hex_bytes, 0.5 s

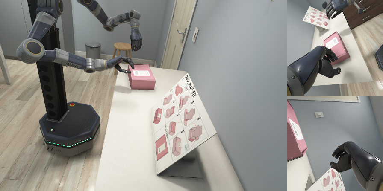R -6 487 968, 91 35 -24, 42 -71 56, 19, tips 15 30 124, 21 64 126, 4 64 125, -12 63 121, -28 65 109. L -11 486 1324, -1 100 4, -28 -5 96, 30, tips 15 -24 124, 21 -69 126, 4 -70 125, -13 -70 122, -28 -72 110. Base. Camera 660, 8 56 82, 99 -15 0

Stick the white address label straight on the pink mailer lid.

7FE7FC807800800800CEB8008008008008008008008008008008008008008008007FC7FE801800800800AEF800800800800800800800800800800800800800800800800800800
